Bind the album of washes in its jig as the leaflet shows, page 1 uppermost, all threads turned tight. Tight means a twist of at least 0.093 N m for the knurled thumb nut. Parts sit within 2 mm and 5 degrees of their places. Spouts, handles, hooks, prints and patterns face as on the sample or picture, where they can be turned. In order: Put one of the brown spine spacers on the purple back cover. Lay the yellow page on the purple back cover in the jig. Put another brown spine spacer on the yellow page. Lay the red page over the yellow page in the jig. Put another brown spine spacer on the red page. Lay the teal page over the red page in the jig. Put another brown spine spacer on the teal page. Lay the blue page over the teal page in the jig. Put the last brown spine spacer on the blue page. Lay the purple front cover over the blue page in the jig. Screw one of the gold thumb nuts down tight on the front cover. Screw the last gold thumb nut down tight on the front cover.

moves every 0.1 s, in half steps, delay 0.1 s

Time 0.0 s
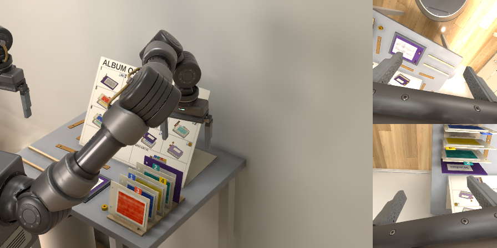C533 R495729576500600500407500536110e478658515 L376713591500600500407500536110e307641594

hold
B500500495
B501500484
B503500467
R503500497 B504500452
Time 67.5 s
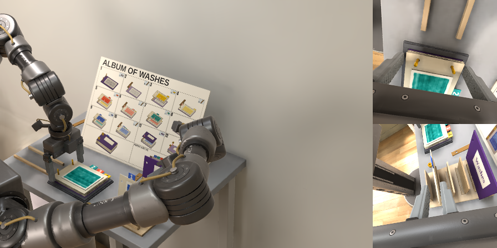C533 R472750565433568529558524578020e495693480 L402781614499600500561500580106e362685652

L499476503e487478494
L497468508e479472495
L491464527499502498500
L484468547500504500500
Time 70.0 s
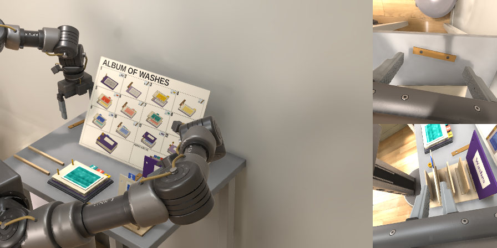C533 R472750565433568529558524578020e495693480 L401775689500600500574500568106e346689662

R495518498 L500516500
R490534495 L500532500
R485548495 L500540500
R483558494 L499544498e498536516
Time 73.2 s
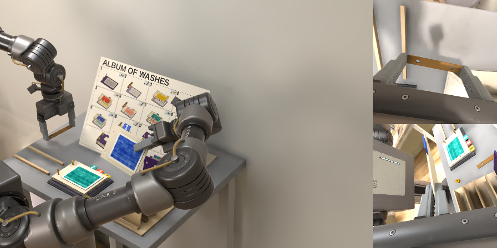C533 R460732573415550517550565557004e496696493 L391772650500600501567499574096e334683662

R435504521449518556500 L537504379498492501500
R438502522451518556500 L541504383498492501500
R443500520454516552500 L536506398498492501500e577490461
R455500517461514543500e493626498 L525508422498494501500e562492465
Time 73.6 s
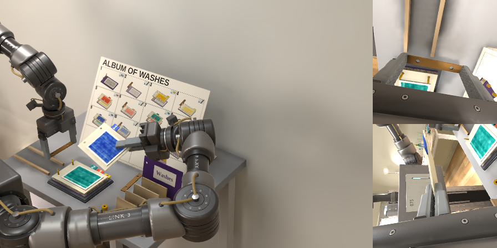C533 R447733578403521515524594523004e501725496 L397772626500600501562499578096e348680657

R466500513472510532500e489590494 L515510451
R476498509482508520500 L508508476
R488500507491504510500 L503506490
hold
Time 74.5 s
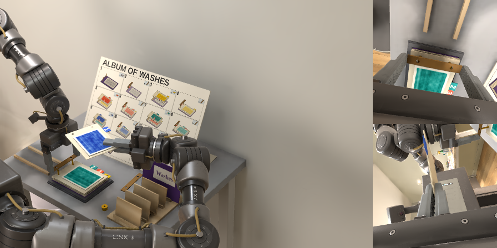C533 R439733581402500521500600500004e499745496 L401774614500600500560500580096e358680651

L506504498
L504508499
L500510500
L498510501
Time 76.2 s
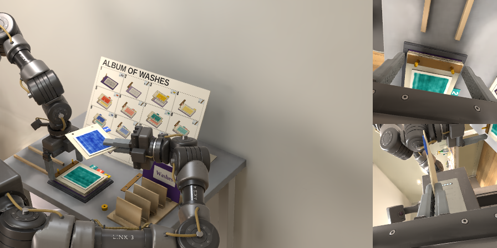C533 R439733581402500521500600500004e499745496 L402780614500600500560500580103e361684652

hold
L500496500
L500490500
L500480500
L501468497
L509448495500506500500
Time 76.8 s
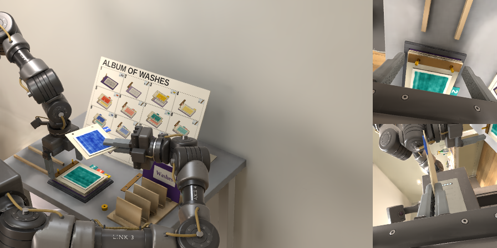C533 R439733581402500521500600500004e499745496 L402778614500600500560500580104e360683652

L518428491500512500507
L528406485500518500500e485436461
L534390483500524500500e485428450
L537380479500526500500e488428442
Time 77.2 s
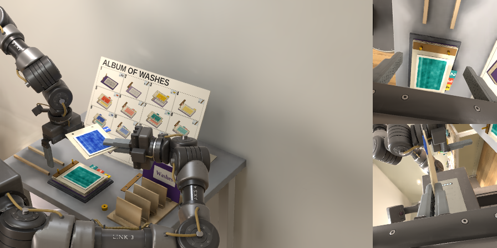C533 R439733581402500521500600500004e499745496 L405765613500600500566500575110e357674647

L541378478500528500500e492432436
L542386471500526500500e500438429
L544398464500522500500
L545424455500516500500
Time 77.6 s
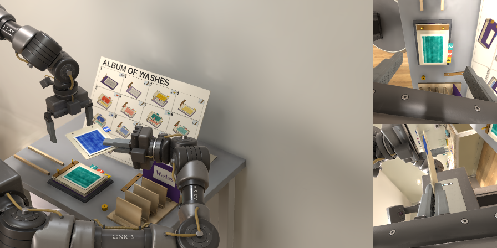C533 R439733581402500521500600500004e499745496 L413741608500600500579500562110e356660635

L544450453500512500500
L533476459
L523492470
L511500485
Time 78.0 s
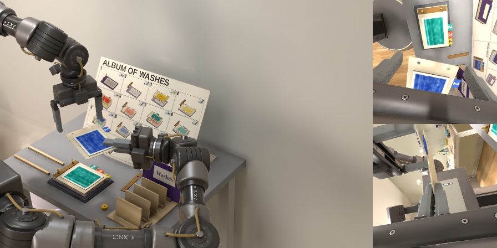C533 R439733581402500521500600500004e499745496 L421729599500600500584501554110e361655622

hold
hold
hold
L499506498
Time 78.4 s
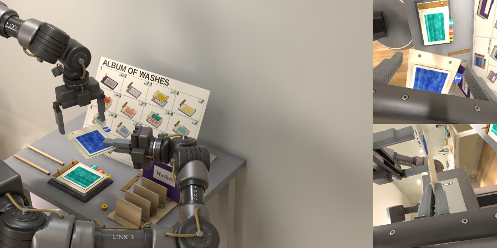C533 R439733581402500521500600500004e499745496 L422729597500600500584500555110e362655621

L501512497
L501518497
L502520499
L500518500
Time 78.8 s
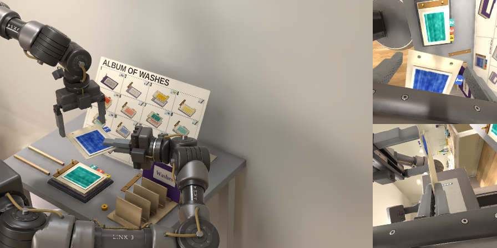C533 R439733581402500521500600500004e499745496 L423732597500600500584500555110e363656622

L500514500500498500486
hold
L500504500
hold
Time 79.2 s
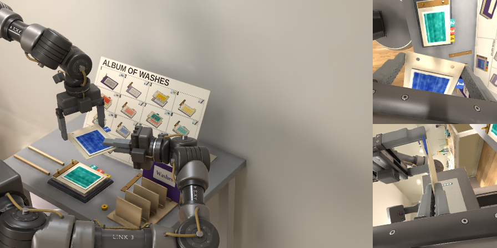C533 R439733581402500521500600500004e499745496 L423734597500600500583500555100e364657623

R500500500500500500516
hold
hold
hold
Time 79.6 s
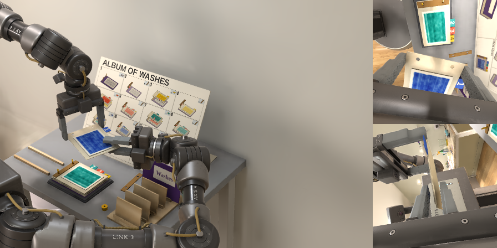C533 R439733581402500521500600500020e499745496 L423734597500600500583500555099e364658623

R502498499
R512498498 L493500509
R528500495 L486502518
R554504490501500497500 L474514534500496500500
R575506488506498493500 L465530542500492500500e470510544
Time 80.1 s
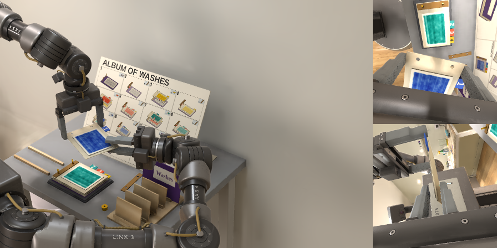C533 R442733580402500521500600500020e500744495 L422735598500600500583500555099e363658625

R584510491517494483500 L455554545500486500500
R585518497527490470500 L448574544500480500500
R578524506539486457500 L449592539500474500500
R572530513549484449500 L450602532500472500500
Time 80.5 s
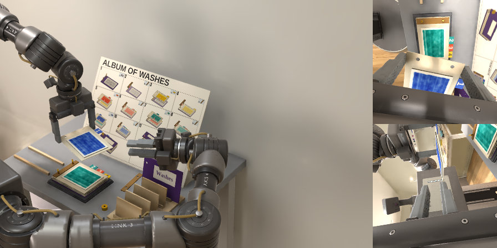C533 R458735578402508518510599511020e501728496 L414744607500600500578500563099e358662635

R567534517555484442500 L454604526500474500500e496558557
R569536516556482440500 L459598522500476500500e499556548
R569534518555482438500 L470582516500482500500e503548535
R570534520555482438500 L478564511500486500500
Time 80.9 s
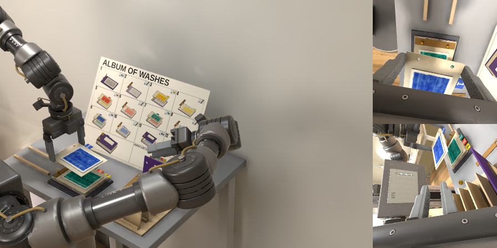C533 R472742581409538516541579546020e496701504 L404765612500600500565500576099e357674647

R564532520551484444500 L490540506
R558526518545486450500 L496522501
R542520514533490464500 L500508500
R528512511522492474500
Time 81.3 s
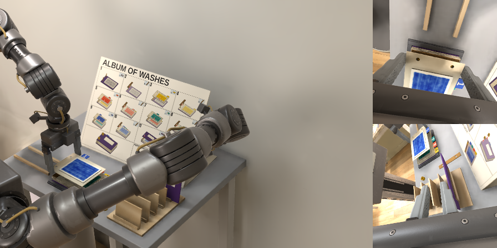C533 R485748585426563524557539572020e491689507 L402774614500600500560500580099e358680651

R513506506510496487500
L500500500
hold
hold
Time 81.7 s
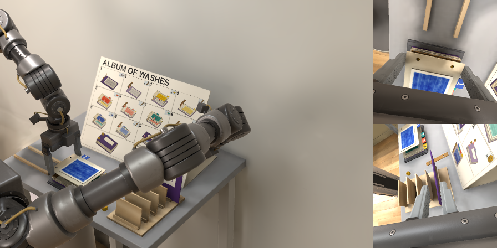C533 R488750587433568528558525578020e490687506 L402775614500600500560500580099e359680651

hold
L504500499500498500500
L506504498
L504508499
L502510499
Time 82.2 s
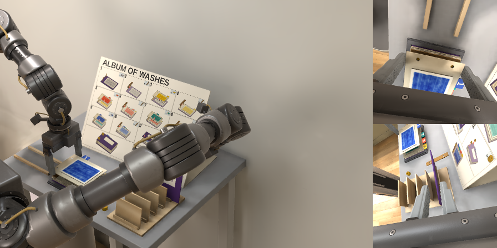C533 R488750587433568528558525578020e490687506 L402775614500600500560500580099e359681651

L500510500
L499512498
L499512498
L500512500
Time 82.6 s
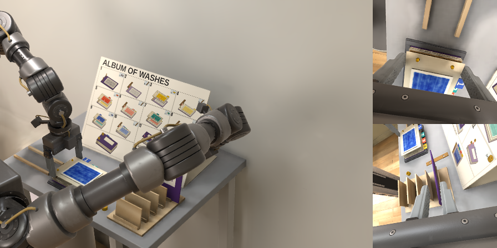C533 R488750587433568528558525578020e490687506 L402777614500600500560500580099e360682651

L500510500
L500508500
hold
L498502501
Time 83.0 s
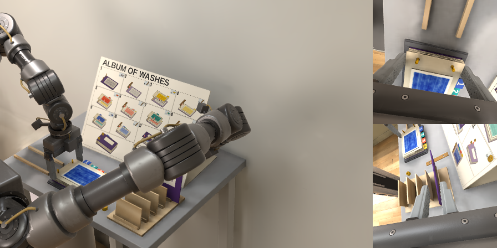C533 R488750587433568528558525578020e490687506 L402779614500600500560500580099e361684652

hold
hold
L500502500502500499510
L500502500502500499507
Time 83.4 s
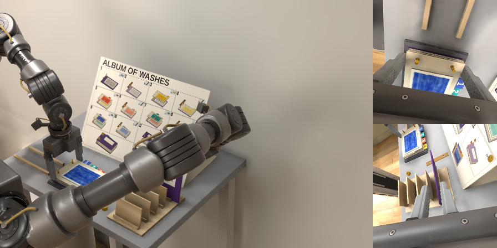C533 R488750587433568528558525578020e490687506 L402779614500600499560500580099e361684652

L500500500
L498498501501500502500
hold
L500494500
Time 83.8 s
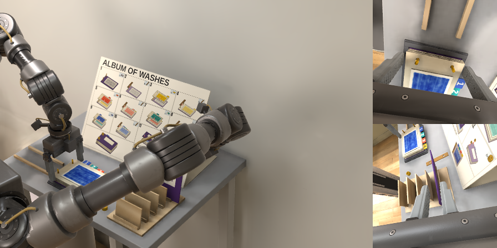C533 R488750587433568528558525578020e490687506 L402779614500600500560500580106e361684652

L502486499
L506476498500506500500
L514468497501512502460
L533470491503528503460
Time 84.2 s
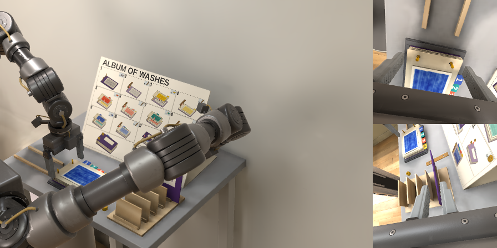C533 R488750587433568528558525578020e490687506 L403776614500600500562500579106e361682651

L553476488506546504460
L575488484509566507460e565478434
L590496482511580506460e579482416
L600502481515586505460
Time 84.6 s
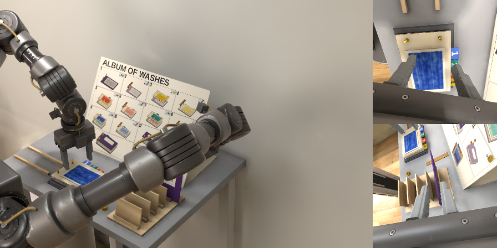C533 R488750587433568528558525578020e490687506 L415772611497600505585500552066e368678643

L602504480516588502500
L603506479515590501500
L603506479514590499500
L598506481514582497500e545502427
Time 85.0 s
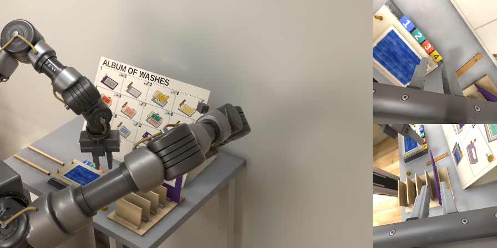C533 R488750586433568528558525578020e490687507 L435773607501599516600500494026e383677625

L586504484513572495500e534502438
L562502489509552496500
L540502493506534498500
L520500496501518497500
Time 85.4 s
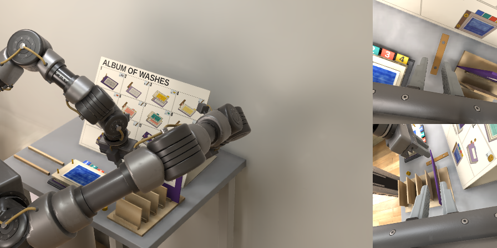C533 R488750586433568528558525578020e490687507 L450774604511597521588501452026e391678612

hold
L500500500
hold
hold
R497508499 L500508500
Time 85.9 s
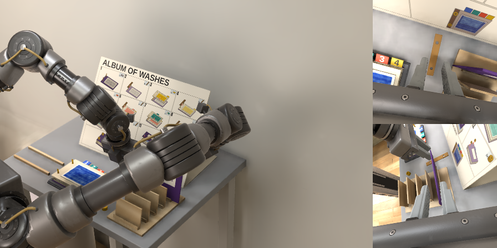C533 R488750587433568528558525578020e490687507 L452774603513597520585500447026e391678611

R493518498 L500516500
R488536496e511522496 L498530501e513526510
R485550495e517532493 L499540503e515538518
R483560494e517536493 L499546503e517540517
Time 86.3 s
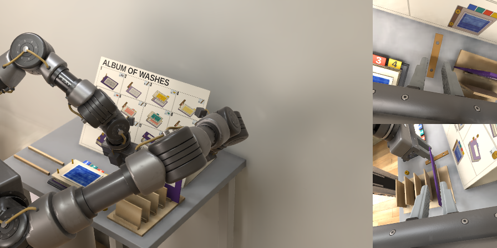C533 R487754586433568528558525578020e491689506 L452778603513597520585500448026e392681612

R483558496e515534494 L500540500
R486544497e511526496 L499526498
R490526497e509520495 L499512498
R495512498 L500504500
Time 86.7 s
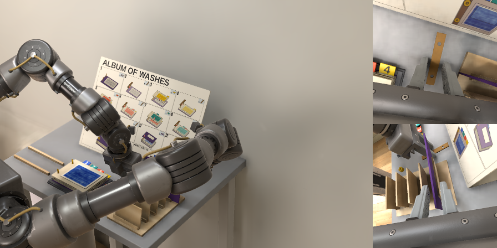C533 R484765585433568529558525578020e494696505 L452785603513597520585500448026e395687615

hold
hold
R500500500500500500480 L498500501500500500486
hold
hold
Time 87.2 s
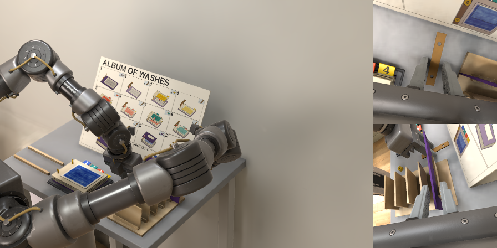C533 R484766585433568528558525578020e495697505 L452785603513597520585500448026e395687615

L500502500
hold
hold
R503490503 L500490500
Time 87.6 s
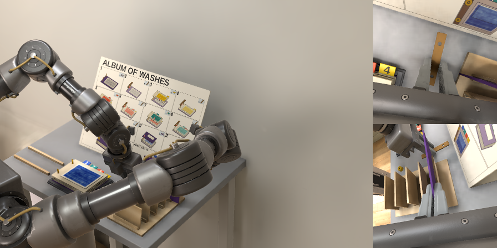C533 R483766585433568528558525578002e495697505 L452785604512597520585500448015e395687615

R505474507 L500478500
R506448510 L496458501
R510424515 L488444502
R514400520 L468440506
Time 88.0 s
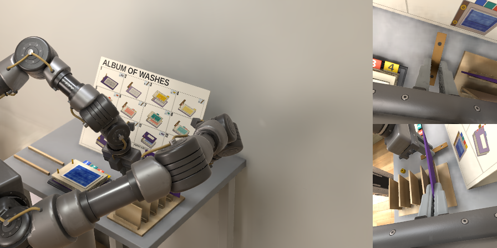C533 R485759586433568528558525578002e494695506 L451780604513597520585500447015e394685615

R512390521 L444448511502502499500
R501396519494502507500 L416468515500506500500
R483414511486506514500 L395486522500506500500
R460442501474508527500 L381496525501506502500e430466564
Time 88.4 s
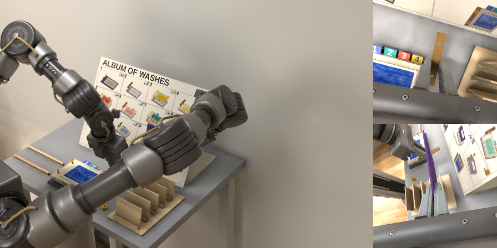C533 R486739590431567527558528576002e489686510 L439771606514597520584500445015e385676620

R436466490465510537500 L378500524501506502500e430470557
R418486482457514549500 L378502522499506503500e428474553
R405498477452516553500 L381506520498506501500
R401502476449516556500 L400508518500506500500
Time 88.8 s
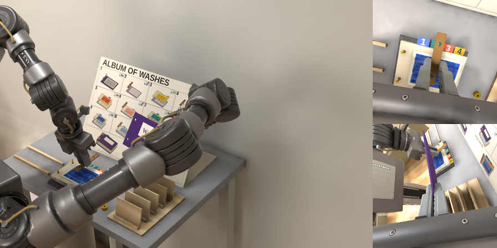C533 R473732588417553519552560560002e489687512 L415771611514597520581500442015e371670632

R401502476449516556500 L424510514501504502500
R403502476447518557500e549676455 L452510510
R409502475449518556500e534692444 L474508504
R419500480455516550500e514678452
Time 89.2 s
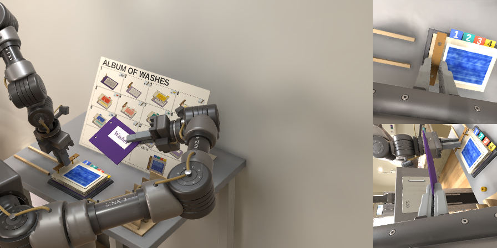C533 R453733584404525515528592527002e499713505 L401773613515597520580500440015e362669639

R430498484462514545500 L497502499
R449498490472510532500
R467500493481508522500
hold
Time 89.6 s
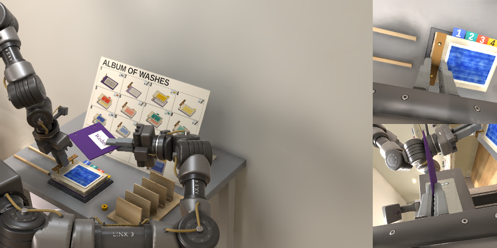C533 R440733581402503520503600503002e500743498 L401773613514597520580500440015e362669639

R493500498
R498500501501500502500
hold
hold
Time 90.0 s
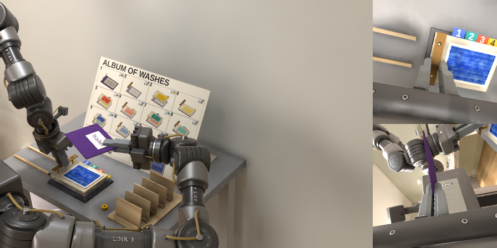C533 R439733581402500521500600500002e499748497 L401773613514597520580500440015e362669639

R500498500 L500500500500502500500
L499502498
L497506499
L499508498
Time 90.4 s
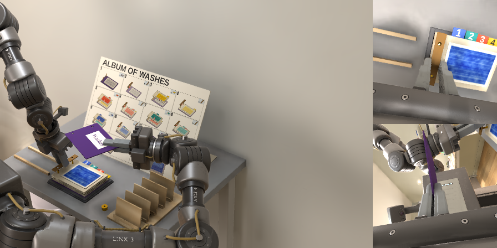C533 R439733581402500521500600500002e499748497 L401774613514597520580500439015e362669639

L500510500
L500510500
L498510501
L499510498
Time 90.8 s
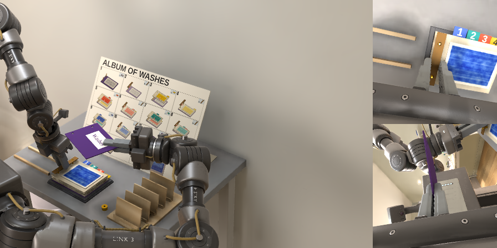C533 R439733581402500521500600500002e499748497 L401776613514597520580500439015e364670640

L499510498
L500510500
L500508500
hold
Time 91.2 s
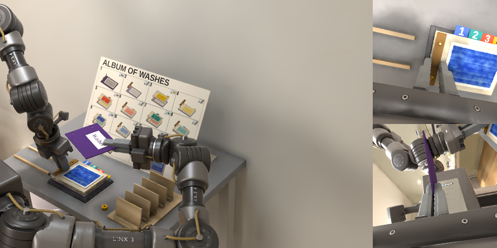C533 R439733581402500521500600500002e499748497 L401778613514597520580500439015e365672640

hold
L500500500500502500504
hold
L498498501500498500500
L500492500498490501500
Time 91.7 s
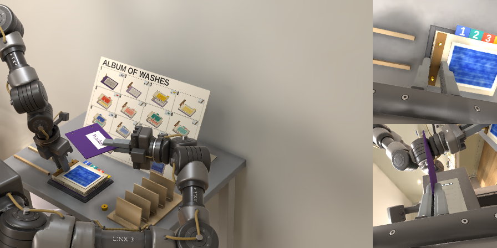C533 R439733581402500521500600500002e499748497 L400778613514597519579500439019e365672640

L498480501496482501500
L497462499492464501500e475470490
L497446497490448502500
L502428495488434502500
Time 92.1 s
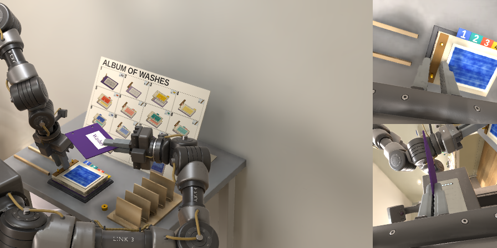C533 R439733581402500521500600500002e499748497 L400774613511598518586499450019e363670640

L509416495487428505540
L522406491484426504540
L533400485486428501540
L546396480487432499540e483464466
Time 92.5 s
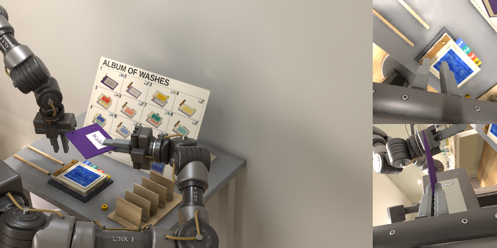C533 R439733581402500521500600500002e499748497 L402758612502599513600499495022e355662637

L553398477489438498540e494466457
L557406471488444496540
L556420463490452497540
L554442456493466498531
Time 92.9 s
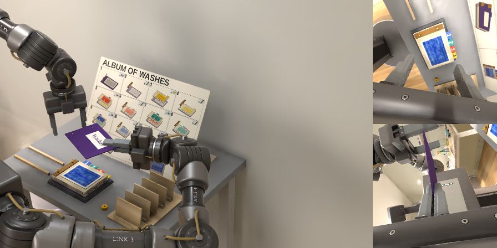C533 R439733581402500521500600500002e499748497 L412738607499600504592499538079e354655629

L547462454497478499500
L534482461
L521494472
L509502486
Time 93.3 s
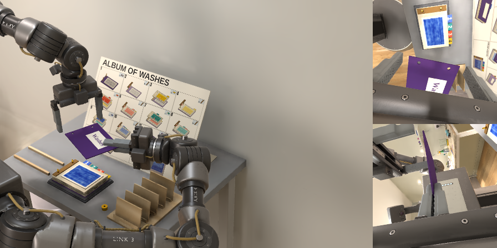C533 R439733581402500521500600500002e499748497 L421729599500600500584500555110e360653620

hold
hold
hold
L500504500
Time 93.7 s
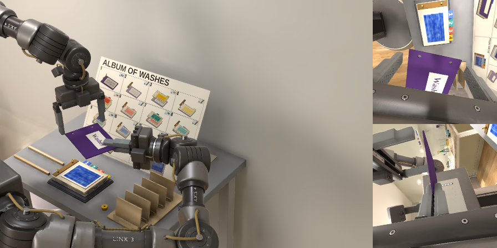C533 R439733581402500521500600500002e499748497 L422729597500600500584500554110e361654619

L500510500
L500516500
L501518497
L499518498
